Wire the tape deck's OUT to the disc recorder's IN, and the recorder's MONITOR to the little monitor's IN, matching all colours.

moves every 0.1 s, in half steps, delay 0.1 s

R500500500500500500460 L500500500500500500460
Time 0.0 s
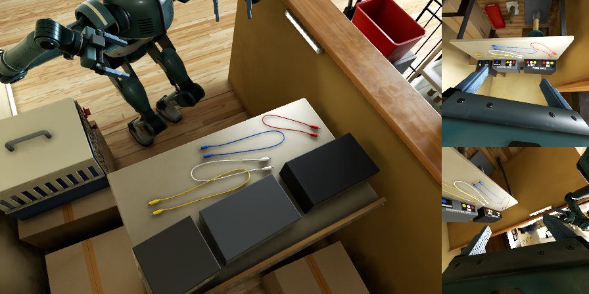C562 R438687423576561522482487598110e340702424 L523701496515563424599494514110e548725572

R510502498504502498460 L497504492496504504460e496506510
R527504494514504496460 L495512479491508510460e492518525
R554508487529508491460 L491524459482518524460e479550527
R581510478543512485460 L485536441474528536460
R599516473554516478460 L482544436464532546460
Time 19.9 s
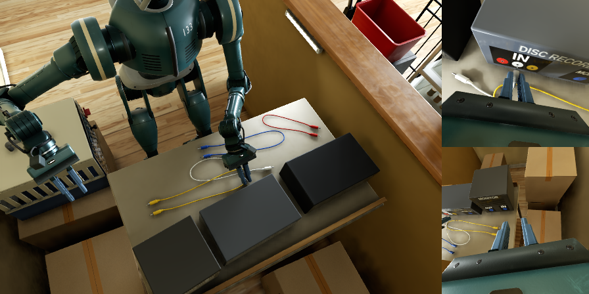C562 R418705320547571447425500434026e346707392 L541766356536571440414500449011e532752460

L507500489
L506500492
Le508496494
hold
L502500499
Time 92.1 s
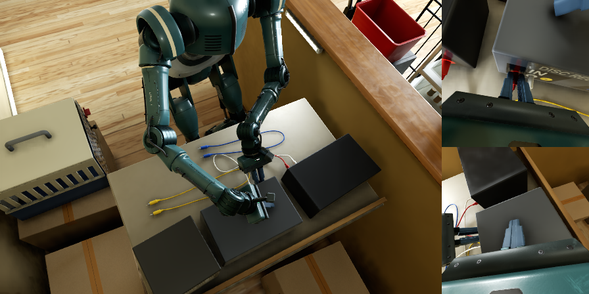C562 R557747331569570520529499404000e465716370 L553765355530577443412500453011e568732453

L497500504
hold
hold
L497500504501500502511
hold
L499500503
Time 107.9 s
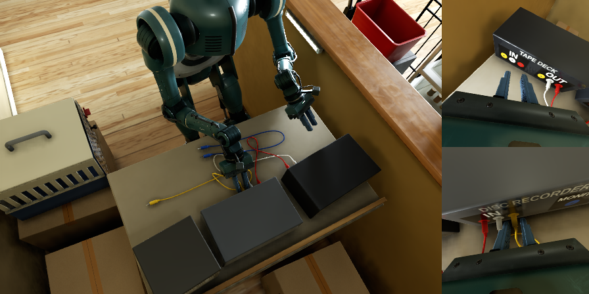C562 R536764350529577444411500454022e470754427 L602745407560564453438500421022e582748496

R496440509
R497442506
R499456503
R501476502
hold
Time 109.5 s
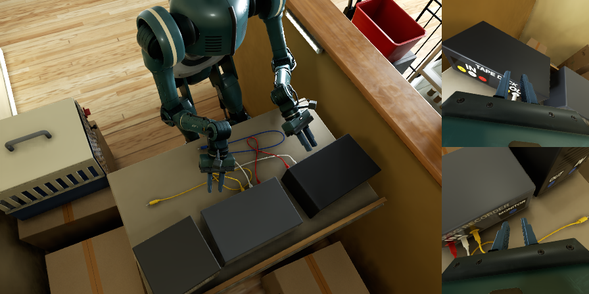C562 R505753341490577437401485497026e468753421 L596738375553543427426482435022e580745483

R399510471491566505500 L485462382478540501500e530466451
R402512479488564502500 L485458385480542502500e535456447
R403514485487564501500 L481454387484542500500e538446440
R404516491487564498500 L480450393490542499500
R407516497485564494500 L488442399497538495500
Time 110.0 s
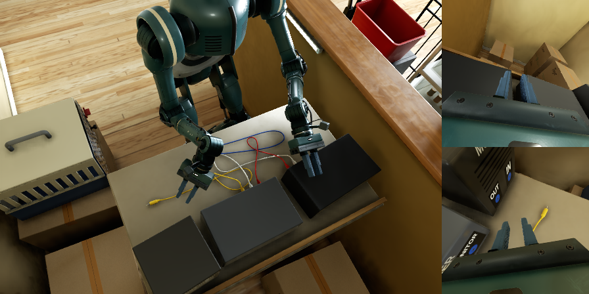C562 R478756335454571447417488555026e468753420 L591727345523530407408475469022e589733467

R412516503483562494500e526498511 L499432411502534492500
R423516510487560493500e538496511 L514420435512526489500
R439514518489556492500e552490508 L528412459520520487500
R457508517494542494500e540490503 L534410495531516485500
R475506514498528496500 L533414530535514485500
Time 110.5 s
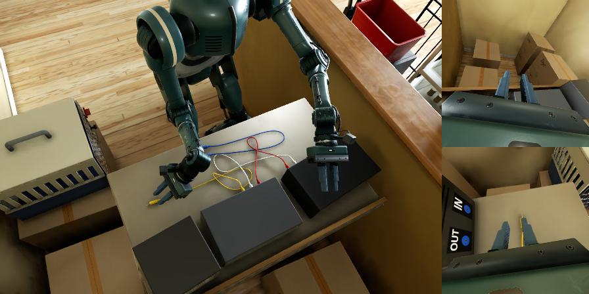C562 R460760338436570468454499589026e477752422 L595707331505542409402487488022e599705453

R489502509499514498500 L529418561536512487500
R497500504 L527432581535508490500
L528442596532502492500
L529454603527496492500
L532462608522490495500
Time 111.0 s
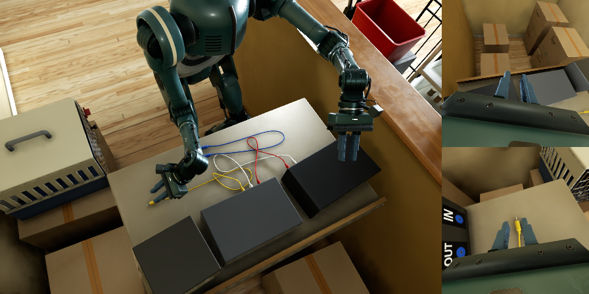C562 R458760339435570472460500592026e478751422 L602689353507566425400500491022e610689459

L532468608517486498500
L532472612512484498500
L530478613510484497500
L529486614508484498500e538492573
L523490613504484500500
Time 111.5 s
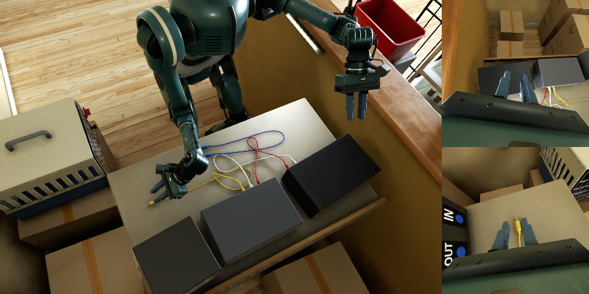C562 R458760339435570471460500592026e478751422 L610682382518573434402505479022e621686475

L522496614501484502500
L520500615497484504500
L520504610495484503500
L516506599493486504500
L510508577493488504500
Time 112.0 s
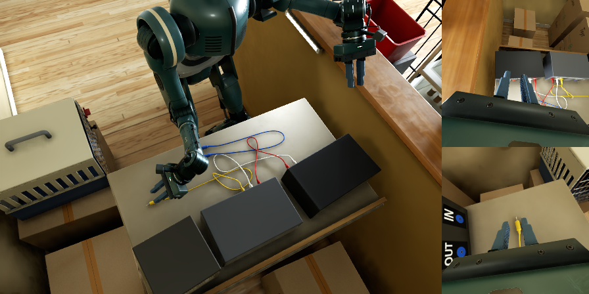C562 R458760339435570471460500592026e478752421 L615682411525572435406502466022e627689500

L507506551495492503500
L505504525
hold
hold
hold
hold
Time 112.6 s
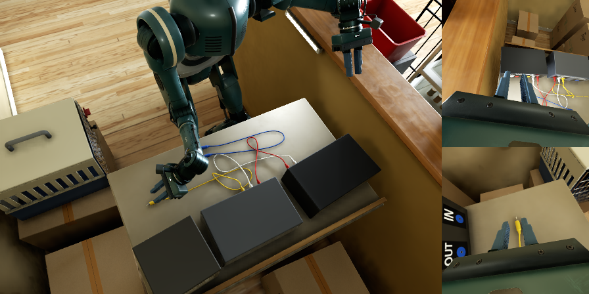C562 R458760339435570471460500592026e478752422 L616683418527571434407500463022e627690508

hold
Re484500495
Re467502491
R497502499e462502489
R495512498e481504499
R491526496e504502511
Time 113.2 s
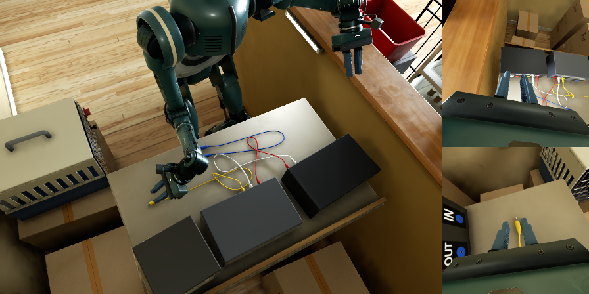C562 R458760339435570471460500592026e473752420 L616683418527571434407500463022e627689508

R489540497500498500500e497504515
R488548495e483506514
R491544496500498500500
R496536497
R500524500
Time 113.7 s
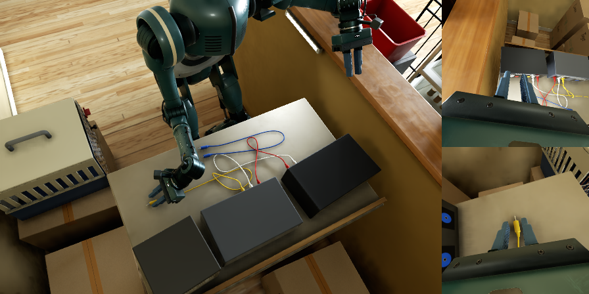C562 R455771338435570471459500591026e471753423 L616683418527571434407500463022e627689508

R500514500
R500506500
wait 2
R500504500
R500502500502500499474
hold
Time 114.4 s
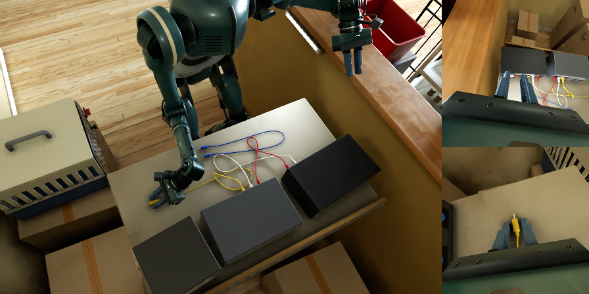C562 R456773338435570470459501591025e471753424 L616683418527571434407500463022e627689508

hold
hold
hold
hold
R500500500500498500500
R503494496496494500500
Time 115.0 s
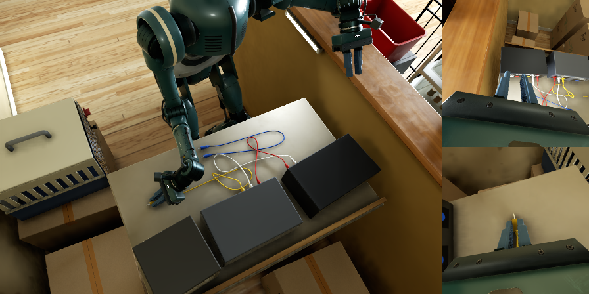C562 R456773338436570470459500591011e471753424 L616683418527571434407500463022e627689508

R506486490491486500500
R513474482483474502500
R519464476474464503500
R527460478472458499500
R535460485473454497500
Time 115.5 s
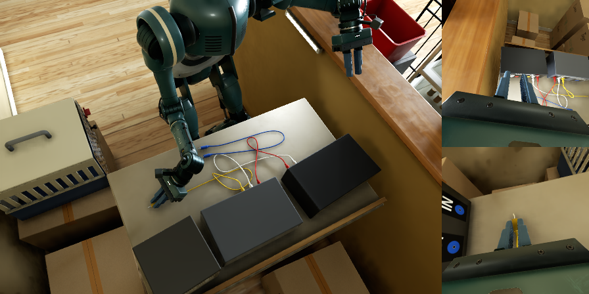C562 R459767334444564448440512579011e464755431 L616683418527571434407500463022e627689508

R541460491474450494500e437502546
R543460499476450490500e428498544
R546460504479450487500e429494537
R550460509482450487500e428492531
R555462513486448487500
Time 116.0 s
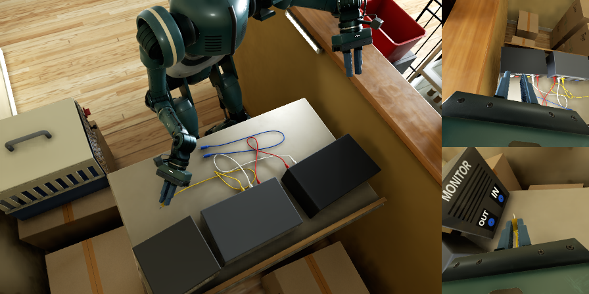C562 R470756333480552417415532541011e447754441 L616683418527571434407500463022e627689508

R557462517491446487500
R563464520497446486500
R572468522501446486500e421474468
R583470527509448488500e433474445
R593472531518450490500
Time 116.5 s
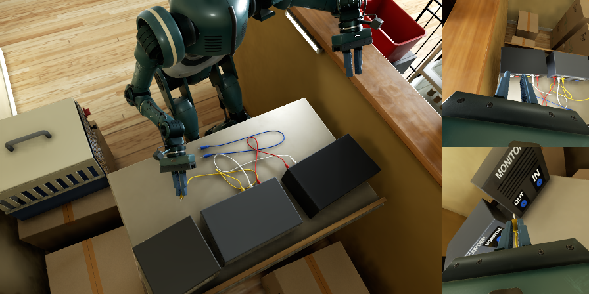C562 R487747339527548416410544496011e427749436 L616683418527571434407500463022e627690508

R600472536524452494500
R606476542528456501500
R604480548530462509500
R601484551528466514500
R598490553523472521500
